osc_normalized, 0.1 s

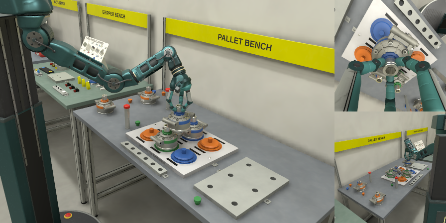R 604 235 220, -1 0 -100, -94 33 1, 24, tips 0 -21 151, 18 11 152, -17 10 151. Base. Camera 990 -950 764, -32 85 -41, 93 36 2

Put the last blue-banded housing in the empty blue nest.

[0.066, -0.068, -0.083, -0.003, -0.001, -0.066, 0.87, 0.000, 0.000, 0.000, 0.001, -0.012, 0.001, 0.000, 0.000, 0.000, 0.000, 0.000, 0.000]
